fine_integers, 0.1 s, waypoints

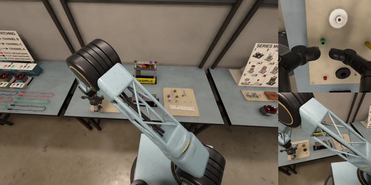R 417 625 919, 7 1 -100, 99 12 7, 14, tips 0 -20 158, 30 122 159, 0 18 160, -30 124 157. Base. Camera 11 216 1791, 56 10 -82, 17 -98 0
41706,62509,91864,20504,23148,816,1413,0,-1955,15828,3034,12211,15935,0,1788,15993,-3034,12448,15698,0,0,0

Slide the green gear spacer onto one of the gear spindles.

41701,62507,89269,20545,23272,740,1389,0,-1933,15817,3034,12501,15657,0,1808,16055,-3034,12467,15681,-6,0,1
